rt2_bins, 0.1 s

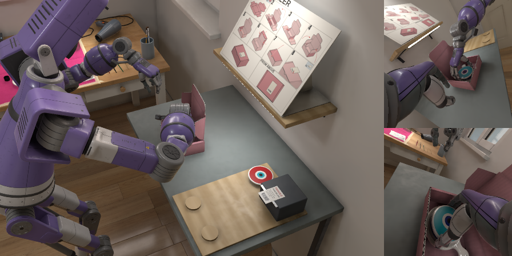R 514 36 836, -3 3 -100, 55 83 1, 87, tips 15 -6 124, 21 96 125, 4 97 125, -12 94 121. L 473 206 951, 12 -17 -98, -58 79 -21, 14, tips 15 -26 124, 15 -67 125, 7 -43 75, -10 -40 66. Base. Camera 45 -1029 1891, 33 67 -66, 90 -44 0

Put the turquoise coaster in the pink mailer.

0 128 128 128 128 128 128 63 128 128 128 128 128 128 128 128 128 128 128 128 128 128 128 128 128 128 219 128 128 128 128 128 128 128 128 128 128 128 128 128 128 128
